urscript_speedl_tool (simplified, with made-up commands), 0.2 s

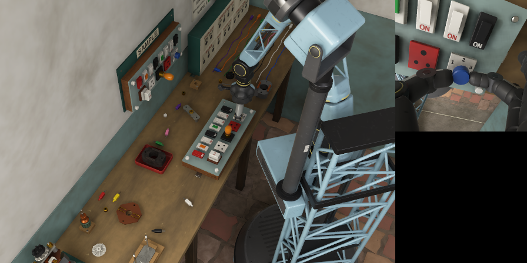R 193 1481 1335, 0 100 0, 21 0 98, 20, tips 0 -23 157, 30 95 177, 0 20 160, -30 94 177. Camera 2347, 1 77 64, 100 -1 0

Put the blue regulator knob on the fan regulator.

speedl(in_tool([0.000, 0.000, 0.000, 0.00, 0.00, 0.00]), a=5)
rq_move(247)
set_thumb([0.000, -0.010, 0.005])
set_index([0.000, 0.000, 0.000])
set_middle([0.000, 0.020, 0.010])
set_ring([0.000, 0.000, 0.000])
